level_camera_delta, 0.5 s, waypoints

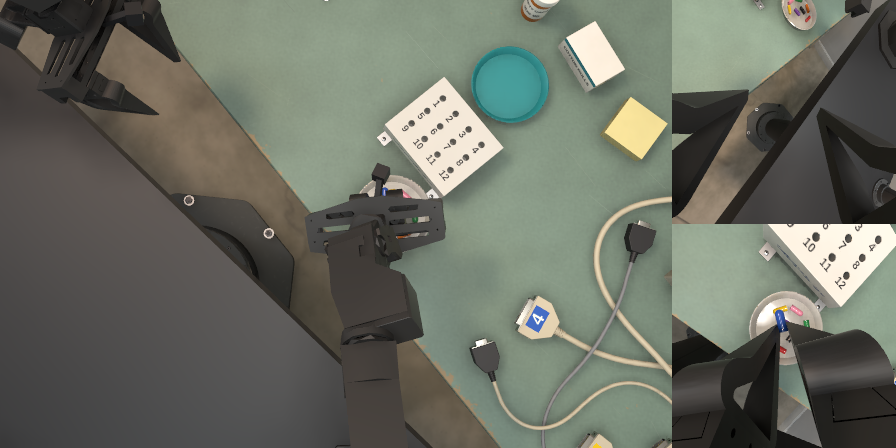R 61 802 80, 20 93 30, 97 -23 9, 8. L -191 695 203, 50 80 -34, -27 -23 -93, 66. Camera 877, 0 100 7, 100 0 0

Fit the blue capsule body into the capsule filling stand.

R514490512486472475499 L500500500500500500500
